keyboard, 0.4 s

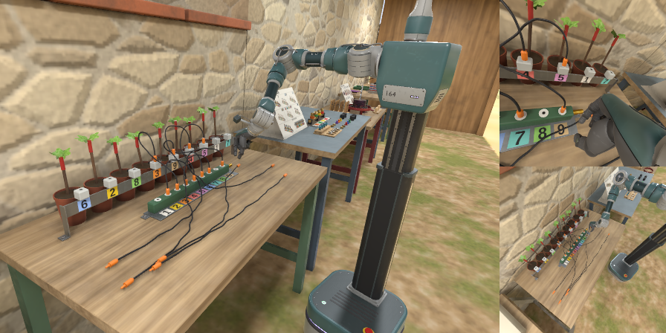R -30 450 1271, -20 98 -9, -42 0 91, 10, tips 13 29 124, 16 64 125, 6 43 74, -10 40 66, -21 39 60. Base. Camera 558, 2 37 93, 100 -6 0

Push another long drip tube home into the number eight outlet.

> d20 w38 i11 q19 l15 thumb 1 0 0
